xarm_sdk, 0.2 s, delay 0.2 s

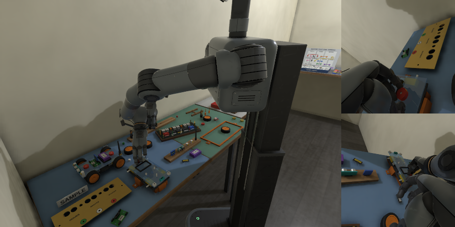R 406 -198 122, 0 1 -100, 11 99 1, 31, tips 17 14 109, 27 79 110, 6 44 75, -13 40 67. L 462 20 68, -1 13 -99, 11 -98 -13, 16, tips 14 -33 121, 26 -74 125, 6 -56 119, -13 -42 57. Base. Camera 294 733 632, 1 -91 -42, -100 0 -4
right.set_servo_cartesian([406.1, -198.2, 122.4, 179.6, -0.1, 173.7])
right.set_gripper_position(278)
right.move_thumb(17.1, 13.7, 109.2)
right.move_index(26.9, 79.1, 110.1)
right.move_middle(5.6, 44.0, 74.8)
right.move_ring(-13.1, 40.2, 66.7)
left.set_servo_cartesian([462.4, 20.4, 67.7, -172.5, -0.1, 6.5])
left.set_gripper_position(140)
left.move_thumb(14.3, -32.5, 121.1)
left.move_index(26.0, -73.9, 125.3)
left.move_middle(5.6, -55.9, 119.2)
left.move_ring(-13.5, -42.0, 57.1)
base.move(0.0, 0.0, 0.0)

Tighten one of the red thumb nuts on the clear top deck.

right.set_servo_cartesian([407.3, -197.7, 121.9, 179.6, -0.2, 173.7])
right.move_thumb(17.0, 13.2, 109.2)
right.move_index(27.0, 79.3, 110.9)
right.move_middle(5.6, 44.0, 74.9)
right.move_ring(-13.2, 40.2, 66.7)
left.set_servo_cartesian([467.1, 22.5, 68.2, -172.7, -0.4, 6.4])
left.set_gripper_position(315)
left.move_thumb(17.3, -22.1, 124.3)
left.move_index(26.0, -71.0, 124.2)
left.move_middle(5.6, -78.5, 126.4)
left.move_ring(-13.2, -39.9, 65.9)
